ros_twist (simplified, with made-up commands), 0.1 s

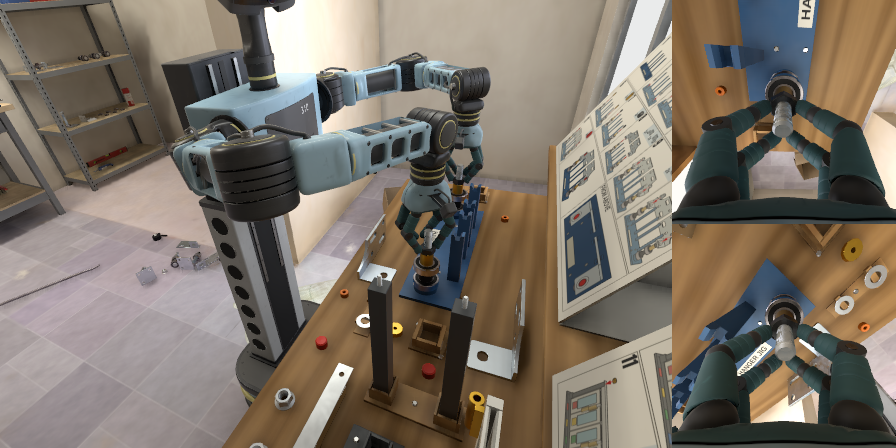R 446 -91 120, -1 0 -100, -74 -67 0, 22, tips 18 -18 131, 19 20 131, -19 9 128, -19 -9 128. L 456 214 121, 0 0 -100, -100 -3 0, 22, tips 19 19 131, 19 -20 131, -19 -10 128, -19 10 128. Base. Camera 584 -653 543, -43 72 -55, 89 45 -10

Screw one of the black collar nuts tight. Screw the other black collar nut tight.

right_twist: {linear: {x: 0.000, y: 0.000, z: 0.000}, angular: {x: 0.00, y: 0.00, z: 0.00}}
right_gripper: {position: 0.007}
right_thumb: {thumb_x: 0.000, thumb_y: 0.000, thumb_z: 0.000}
right_index: {index_x: 0.000, index_y: 0.000, index_z: 0.000}
right_middle: {middle_x: 0.000, middle_y: 0.000, middle_z: 0.000}
right_ring: {ring_x: 0.000, ring_y: 0.000, ring_z: 0.000}
left_twist: {linear: {x: 0.032, y: -0.014, z: 0.000}, angular: {x: -0.03, y: 0.07, z: -1.69}}
left_gripper: {position: 0.007}
left_thumb: {thumb_x: 0.000, thumb_y: -0.009, thumb_z: 0.000}
left_index: {index_x: 0.000, index_y: 0.000, index_z: 0.000}
left_middle: {middle_x: 0.000, middle_y: 0.000, middle_z: 0.000}
left_ring: {ring_x: 0.000, ring_y: 0.000, ring_z: 0.000}
cmd_vel: {linear: {x: 0.000, y: 0.000}, angular: {z: 0.00}}
